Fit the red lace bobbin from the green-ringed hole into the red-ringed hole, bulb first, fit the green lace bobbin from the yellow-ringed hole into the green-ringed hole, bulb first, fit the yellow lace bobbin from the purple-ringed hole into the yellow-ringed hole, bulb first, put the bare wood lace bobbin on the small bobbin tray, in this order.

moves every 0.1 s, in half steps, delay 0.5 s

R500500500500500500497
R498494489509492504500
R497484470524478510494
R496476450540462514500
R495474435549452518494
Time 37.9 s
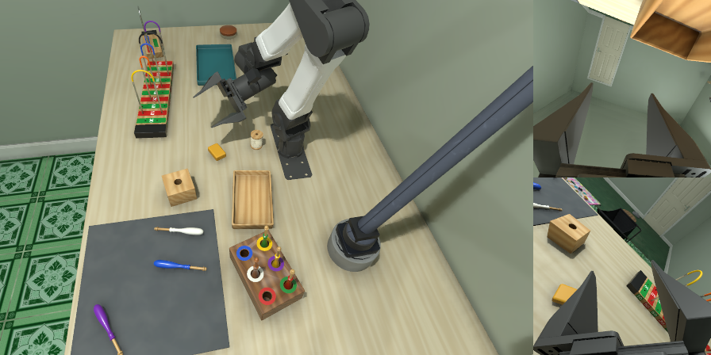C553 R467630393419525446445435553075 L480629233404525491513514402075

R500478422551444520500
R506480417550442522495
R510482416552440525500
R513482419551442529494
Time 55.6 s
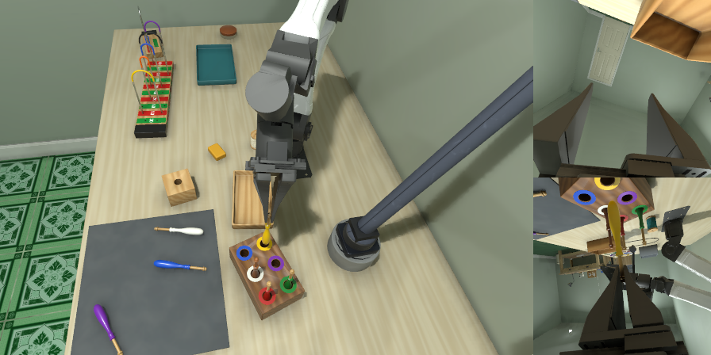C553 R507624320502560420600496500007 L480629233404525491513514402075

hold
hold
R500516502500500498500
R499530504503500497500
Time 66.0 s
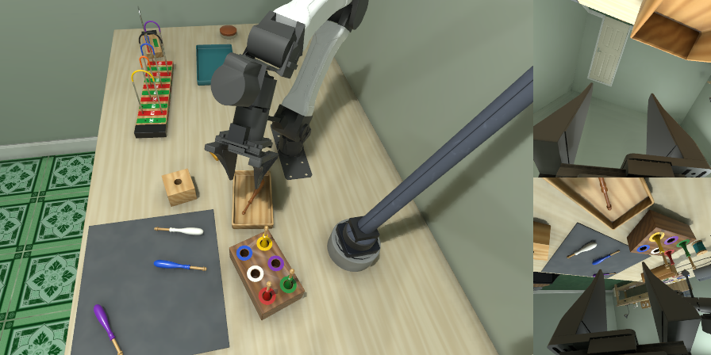C553 R496631344484583446590489457052 L480629233404525491513514402075

hold
hold
hold
hold
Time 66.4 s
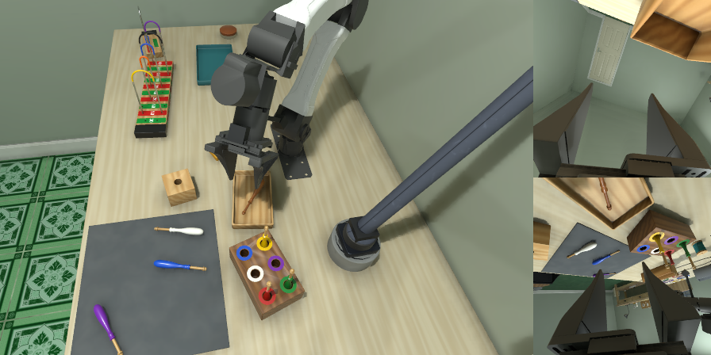C553 R496631344484583446590489457052 L480629233404525491513514402075

done
